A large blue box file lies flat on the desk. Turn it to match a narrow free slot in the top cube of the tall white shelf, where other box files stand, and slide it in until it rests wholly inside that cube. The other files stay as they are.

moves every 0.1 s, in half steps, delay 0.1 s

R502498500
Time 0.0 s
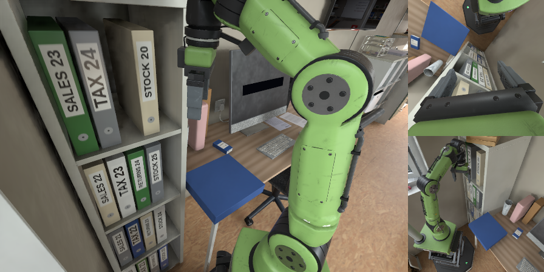C536 R498550348500600500484500401094e543520311

R500506502
R496518506500502502500
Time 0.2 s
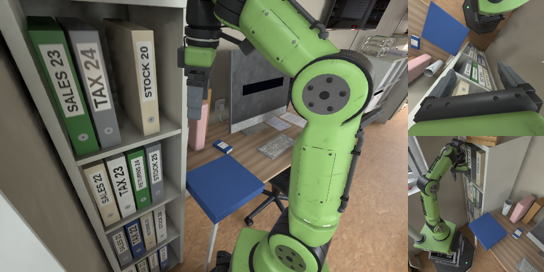C536 R498550348500600500484500401094e543520311

R490536512502504502500
R484556516504506502500
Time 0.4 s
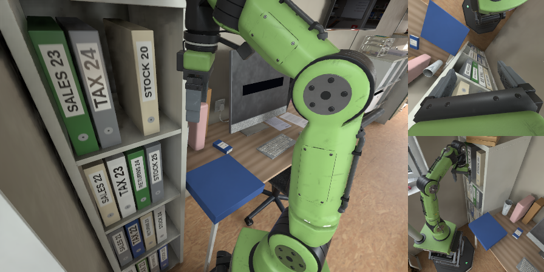C536 R497553348499600500483500401094e544520311

R482566518504506502500
R484564516506506502500
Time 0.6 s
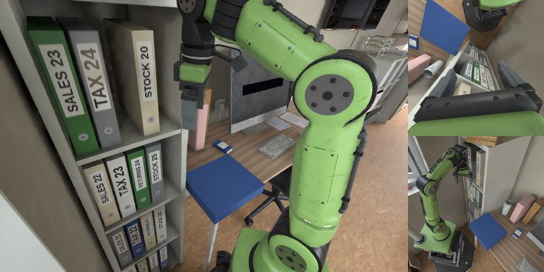C536 R495560350499600502481501402094e544520310

R486560514506506502500
R486558512506506502500
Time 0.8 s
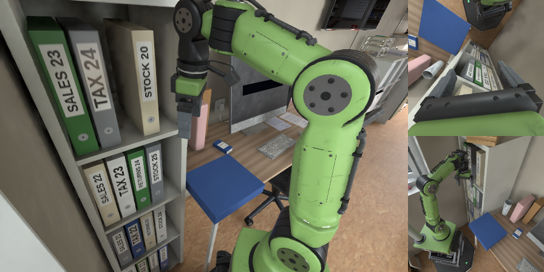C536 R493567352499600504479504402094e544520310

R486562514508506500500
R488568516512508498500
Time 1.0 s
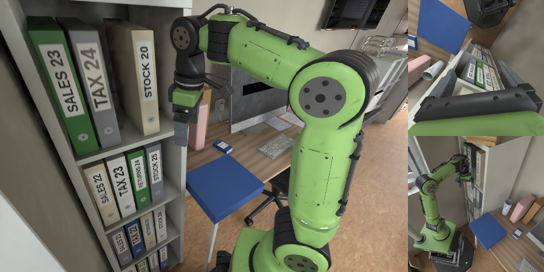C536 R492573353499600506477505403094e542520309

R488574518516508496500
R488588522522508492500e466508486
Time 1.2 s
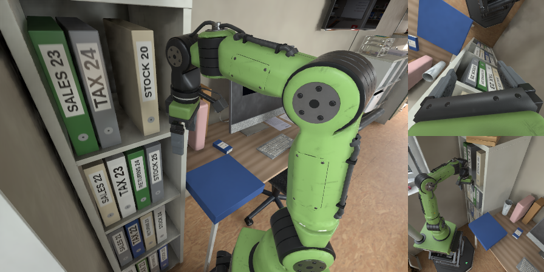C536 R490581355500599510474510404094e539520306

R490598524526508488500e454512488
R494604524530508486500
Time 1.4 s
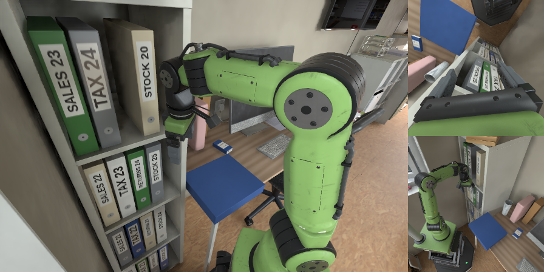C536 R488591357504598518472518406094e536521305

R496604522532508486500
R498602522534508486500
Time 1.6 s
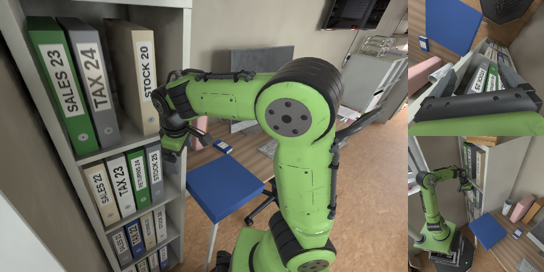C536 R487603359509595528470530409094e529523303

R502600522536508484500
R504598520536506484500
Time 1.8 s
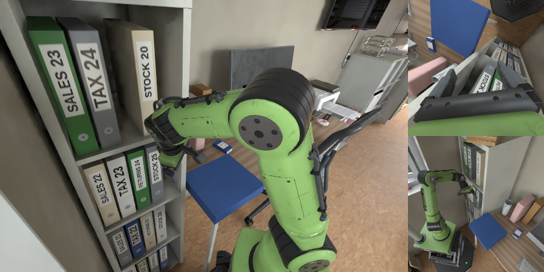C536 R487614362515591540470542415094e521526301

R506596520536504486500
R510594520536504486500
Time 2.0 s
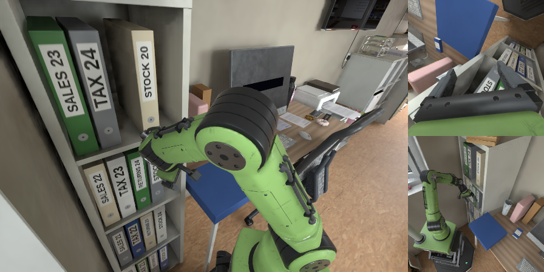C536 R487624364522583551471555422094e511532299

R512592520536502486500
R514592520536500486500
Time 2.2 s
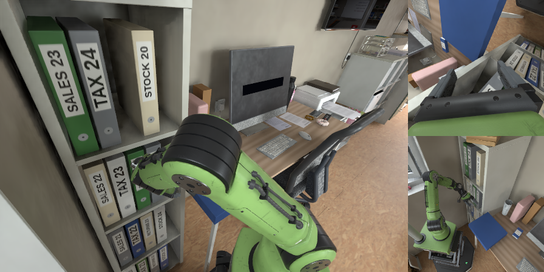C536 R488634366527575561473566430094e501540296

R518590518536500488500
R520586514536498488500
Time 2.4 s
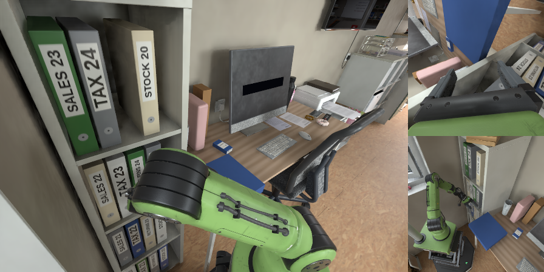C536 R490644368530565570477576440094e491552292

R524582510536496490500
R530576502536492490500
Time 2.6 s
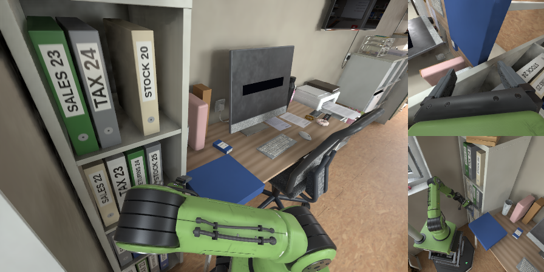C536 R492653369532553578480585451094e483566288

R534570492534490490500
R540560480534488490500
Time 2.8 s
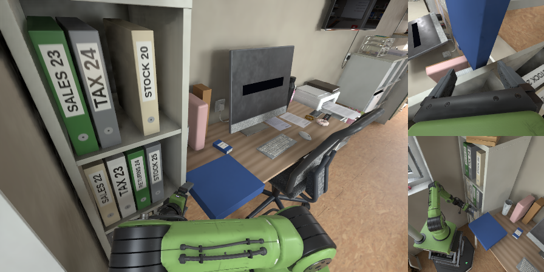C536 R494661369531541586485591462094e479582284

R546550470534486490500
R552540458534484490500
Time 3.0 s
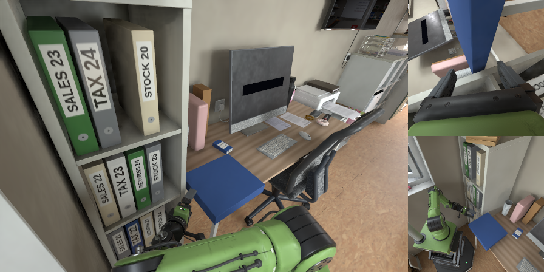C536 R499667367528529591490596473094e479597277

R558532450532484492500
R556524450526484492500
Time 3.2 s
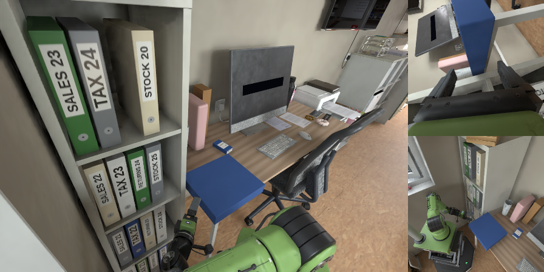C536 R504671362523516596494599485094e483611269

R550516458522486492500
R538508470516490494500
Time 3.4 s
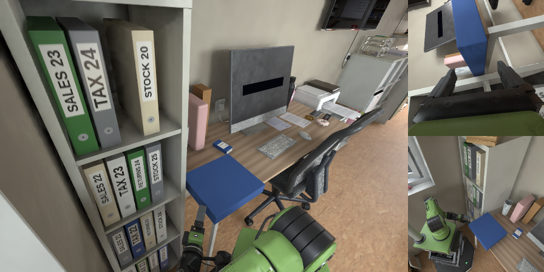C536 R510673356518506598498600494094e489621262

R526504482508494498500
R512500492
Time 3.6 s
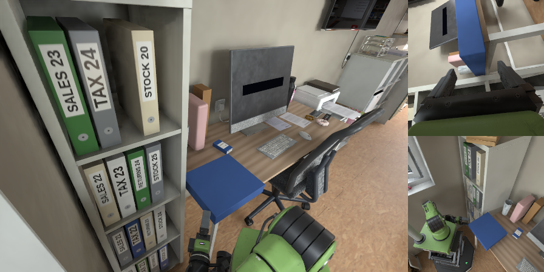C536 R514674354515501599500600499094e494627257

hold
R502500500500500498500
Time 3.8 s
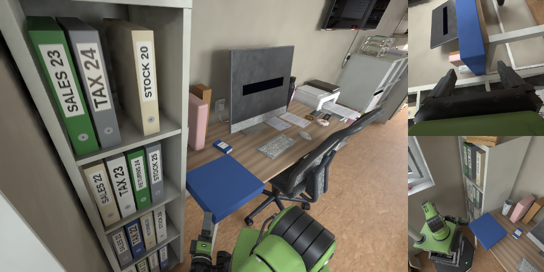C536 R514674353514500599499600500094e495628256

hold
hold
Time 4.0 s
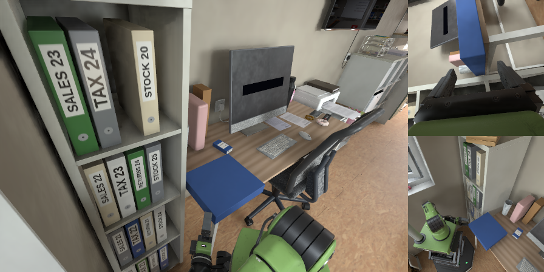C536 R514674353514500599500600500094e495629256

R502498502
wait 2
R504496502
hold
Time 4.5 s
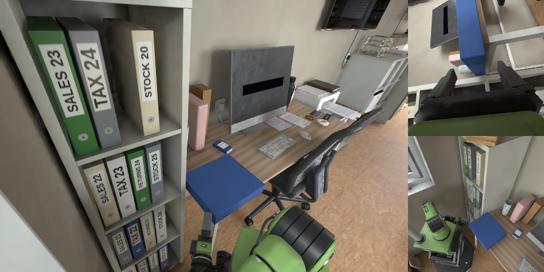C536 R514674353514500599500600500094e495629256

R502498502
hold
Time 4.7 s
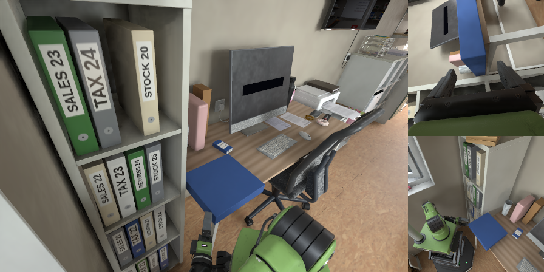C536 R514674353514500599500600500094e495629256

hold
R504498508
R504498516
